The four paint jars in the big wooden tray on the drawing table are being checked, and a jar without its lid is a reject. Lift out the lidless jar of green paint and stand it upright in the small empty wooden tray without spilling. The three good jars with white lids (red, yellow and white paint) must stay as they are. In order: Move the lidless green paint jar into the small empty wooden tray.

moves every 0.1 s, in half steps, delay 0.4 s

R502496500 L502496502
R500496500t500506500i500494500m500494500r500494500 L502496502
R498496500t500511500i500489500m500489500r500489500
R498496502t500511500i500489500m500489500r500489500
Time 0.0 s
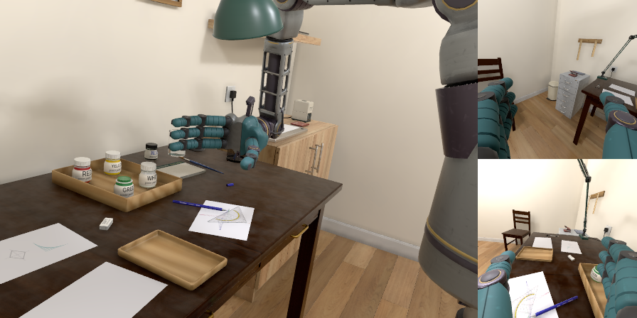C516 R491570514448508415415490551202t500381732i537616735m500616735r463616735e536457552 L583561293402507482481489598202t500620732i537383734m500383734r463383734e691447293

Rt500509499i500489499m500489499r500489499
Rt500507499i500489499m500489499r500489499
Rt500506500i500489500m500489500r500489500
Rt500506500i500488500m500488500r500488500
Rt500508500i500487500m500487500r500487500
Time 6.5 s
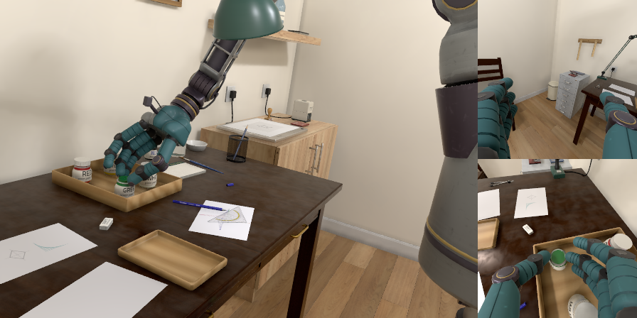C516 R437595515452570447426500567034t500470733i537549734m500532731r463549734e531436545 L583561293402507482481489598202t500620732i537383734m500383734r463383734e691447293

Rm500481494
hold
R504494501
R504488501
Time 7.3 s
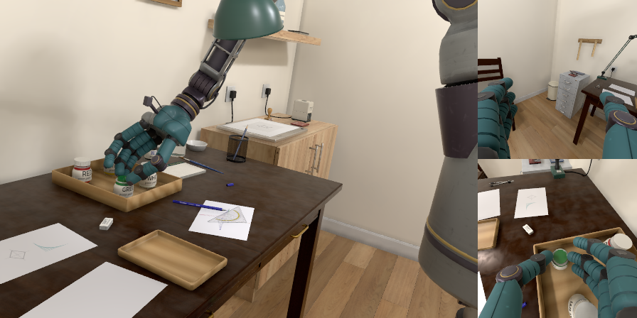C516 R437595515452570447426500567033t500475733i537549734m500536732r463549734e531436545 L583561293402507482481489598202t500620732i537383734m500383734r463383734e691447293

R527450439500480500500
R533468424498476500500
R539486417498476498500
R545492416498478498500
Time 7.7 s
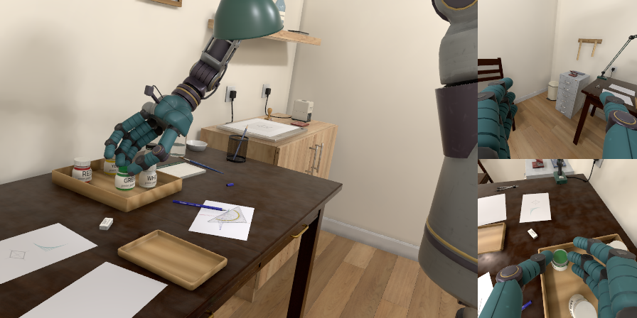C516 R439585510455571446423500564033t500475733i537549734m500536732r463549734e532426543 L583561293402507482481489598202t500620732i537383734m500383734r463383734e691447293

R549496415498480500500
R552496419500482500500
R556494418498486500500
R558494418498490498500
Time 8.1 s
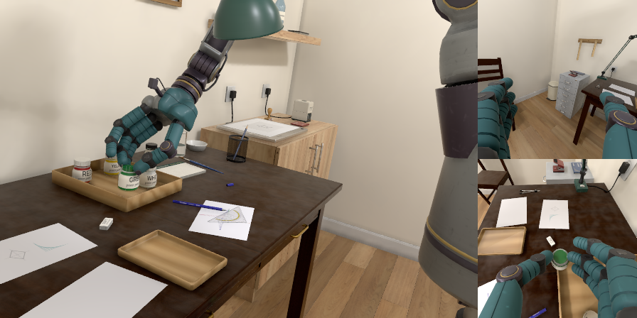C516 R447581493464571439414500551033t500475733i537549734m500536732r463549734e530420538 L583561293402507482481489598202t500620732i537383734m500383734r463383734e691447293

R562496421498494498500
R560494422
R565494423
R565496425498502500500e528518536
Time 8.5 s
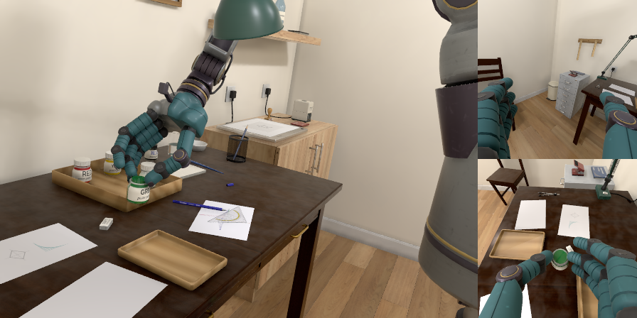C516 R458581475470571436409499542033t500475733i537549734m500536732r463549734e530417537 L583561293402507482481489598202t500620732i537383734m500383734r463383734e691447293

R558502434498506500500e539536555
R550506445498506498500e545558564
R541508455498506500500e544570562
R533514466496504501500e532566548
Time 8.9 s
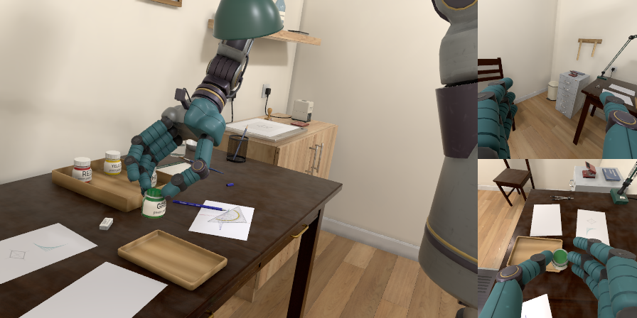C516 R471581458469571436410499543033t500475733i537549734m500536732r463549734e535418542 L583561293402507482481489598202t500620732i537383734m500383734r463383734e691447293

R528518473496504501500e505546517
R525520476e471518482
R519524479500502500500e454504465
R514526486500502500500e459508470
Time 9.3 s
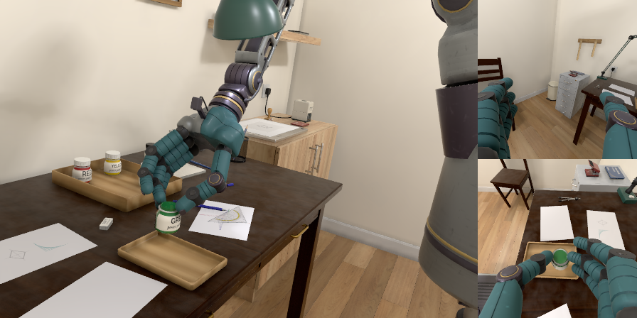C516 R480583448467571438412500547033t500475733i537549734m500536732r463549734e545431556 L583560293402507482481489598202t500620732i537383734m500383734r463383734e691447293

R507522495e470512478 L504496501
R504510501e479504483
R502500502e486496486 L504496501
hold
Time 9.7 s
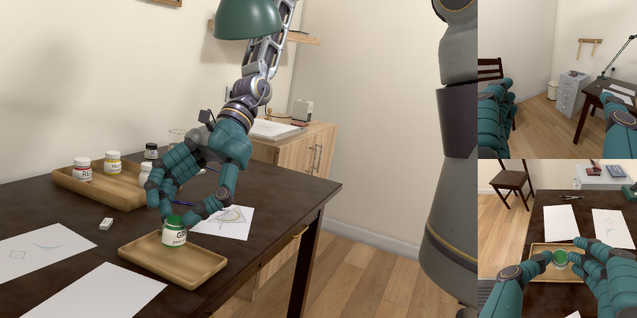C516 R483589444465570438413500549033t500475733i537549734m500536732r463549734e538433550 L583561293402507482481489598202t500620732i537383734m500383734r463383734e691446293

hold
hold
hold
R502498502
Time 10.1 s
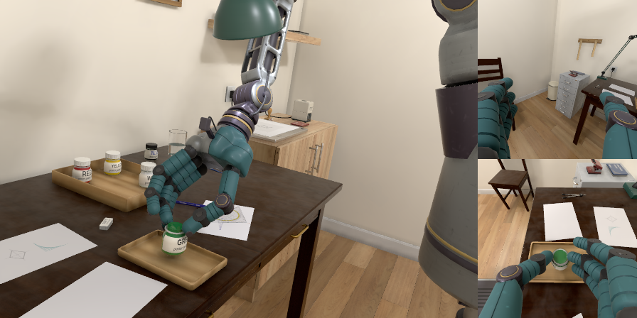C516 R484592444465570438413500549033t500475733i537549734m500536732r463549734e535433548 L583561293402507482481489598202t500620732i537383734m500383734r463383734e691446293

R504502501
R504504501
R502504500
R500506500
